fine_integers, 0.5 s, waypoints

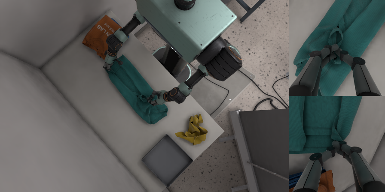R 365 -209 28, 47 11 -87, 85 21 48, 0, tips 0 -2 145, 12 -3 145, -12 5 146. L 306 119 40, 45 -41 -79, -84 -49 -23, 0, tips 0 5 146, 12 -4 147, -12 -6 147. Base. Camera 415 177 1322, -7 -7 -99, -74 68 0
36539,-20929,2818,17114,21826,5612,0,0,-191,14502,1152,-334,14468,-1151,530,14644,30558,11891,4003,24329,-15273,9629,0,0,511,14588,1151,-409,14749,-1152,-605,14684,0,0,0

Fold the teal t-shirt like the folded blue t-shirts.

36734,-21199,2851,17109,21826,5608,3189,0,-2817,14500,1152,2591,14597,-1151,2703,14651,30017,11725,4067,24332,-15272,9625,3443,0,2857,14510,1151,-2681,14667,-1151,-2787,14631,-12,-1,0
